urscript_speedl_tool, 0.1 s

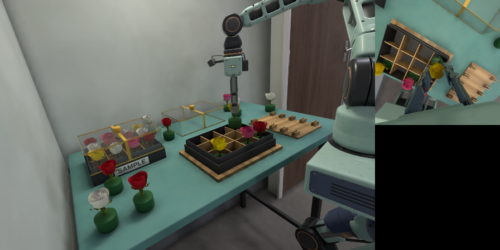R 153 232 757, -1 100 -1, 23 1 97, 37. Base. Camera 371, -4 35 93, 99 12 0

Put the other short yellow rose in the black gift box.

speedl(in_tool([0.000, -0.002, 0.114, 0.00, 0.00, 0.00]), a=5)
rq_move(188)
set_base([0.000, 0.000, 0.00])
